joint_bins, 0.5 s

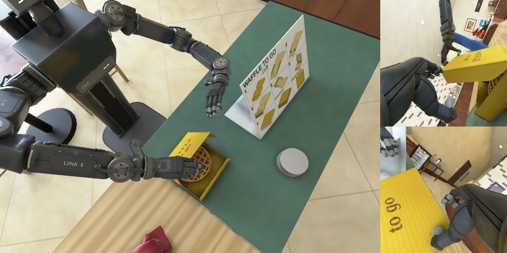R joints 126 27 -146 89 66 5 59, 658 -91 200, 33 27 -91, 69 58 42, 60, tips 12 9 91, 17 75 106, 3 89 105, -10 83 102, -20 66 88. L joints 39 40 -31 83 131 -48 -102, 613 143 149, 58 -63 -51, 8 68 -73, 67, tips 13 -10 91, 17 -88 105, 4 -90 106, -10 -90 102, -24 -88 86. Torso joints 647. Base. Camera 796 -167 826, -31 29 -91, 80 59 -8

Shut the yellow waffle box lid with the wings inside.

128 128 128 128 128 128 128 191 128 128 128 128 128 128 128 128 128 128 128 128 128 128 128 139 105 104 133 109 155 128 210 128 128 128 128 128 128 128 128 128 128 128 128 128 128 128 128 128 128 128
